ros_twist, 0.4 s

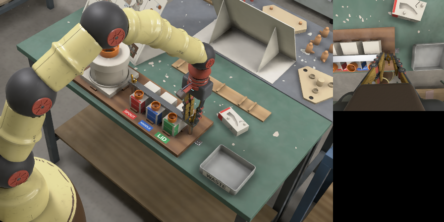R 661 -46 99, 0 0 -100, 15 -99 0, 25. Camera -153 -745 1316, 46 47 -75, 76 -65 6

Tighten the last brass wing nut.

twist: {linear: {x: 0.010, y: -0.074, z: 0.064}, angular: {x: 0.00, y: 0.00, z: 0.00}}
gripper: {position: 0.000}
